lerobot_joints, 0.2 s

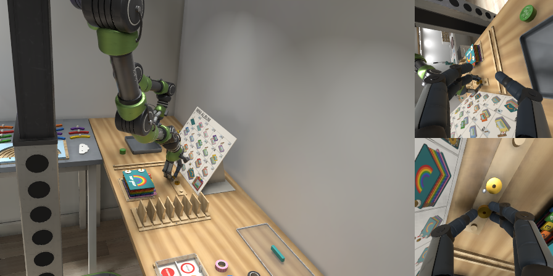R joints -50 17 50 -24 -31 -144, 429 157 824, 0 -1 -100, -86 -51 1, 19, tips 0 -20 145, 12 17 147, -12 17 147. L joints 39 29 45 2 -94 -163, 400 434 950, -52 -69 -50, 24 45 -86, 40, tips 0 29 146, 12 -28 147, -12 -28 147. Torso joints 822. Base. Camera -83 -1160 1629, 41 82 -39, 91 -40 12
{"right_j1.pos": -50.0, "right_j2.pos": 16.9, "right_j3.pos": 50.3, "right_j4.pos": -24.5, "right_j5.pos": -31.3, "right_j6.pos": -143.7, "right_grip.pos": 15, "right_thumb_x.pos": 0.0, "right_thumb_y.pos": -19.5, "right_thumb_z.pos": 145.3, "right_index_x.pos": 11.5, "right_index_y.pos": 16.7, "right_index_z.pos": 147.1, "right_middle_x.pos": -11.5, "right_middle_y.pos": 17.1, "right_middle_z.pos": 146.7, "left_j1.pos": 38.7, "left_j2.pos": 29.0, "left_j3.pos": 45.1, "left_j4.pos": 1.8, "left_j5.pos": -94.0, "left_j6.pos": -163.0, "left_grip.pos": 32, "left_thumb_x.pos": 0.0, "left_thumb_y.pos": 29.2, "left_thumb_z.pos": 145.8, "left_index_x.pos": 11.5, "left_index_y.pos": -28.0, "left_index_z.pos": 146.6, "left_middle_x.pos": -11.5, "left_middle_y.pos": -28.1, "left_middle_z.pos": 146.5, "t1.pos": 822.0, "forward.pos": 0.0, "left.pos": 0.0, "turn_left.pos": 0.0}

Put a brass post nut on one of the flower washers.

{"right_j1.pos": -50.0, "right_j2.pos": 16.9, "right_j3.pos": 50.3, "right_j4.pos": -24.5, "right_j5.pos": -31.3, "right_j6.pos": -143.7, "right_grip.pos": 10, "right_thumb_x.pos": 0.0, "right_thumb_y.pos": -18.1, "right_thumb_z.pos": 145.3, "right_index_x.pos": 11.5, "right_index_y.pos": 13.3, "right_index_z.pos": 146.6, "right_middle_x.pos": -11.5, "right_middle_y.pos": 12.0, "right_middle_z.pos": 146.7, "left_j1.pos": 38.7, "left_j2.pos": 29.0, "left_j3.pos": 45.1, "left_j4.pos": 1.8, "left_j5.pos": -94.0, "left_j6.pos": -163.0, "left_grip.pos": 32, "left_thumb_x.pos": 0.0, "left_thumb_y.pos": 28.7, "left_thumb_z.pos": 145.7, "left_index_x.pos": 11.5, "left_index_y.pos": -27.3, "left_index_z.pos": 146.5, "left_middle_x.pos": -11.5, "left_middle_y.pos": -27.5, "left_middle_z.pos": 146.4, "t1.pos": 822.0, "forward.pos": 0.0, "left.pos": -0.1, "turn_left.pos": 0.0}
